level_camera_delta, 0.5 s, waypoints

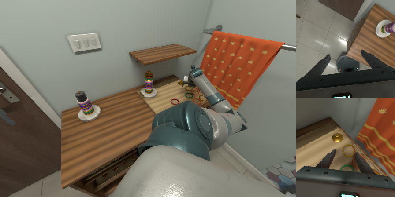R 355 544 789, 17 77 61, 96 0 -27, 80. L -494 299 157, 0 100 0, 40 0 92, 128. Base. Head -66 41. Camera 604, 0 66 75, 100 0 0

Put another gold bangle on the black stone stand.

R527510533501514500500 L500500500 B500500500
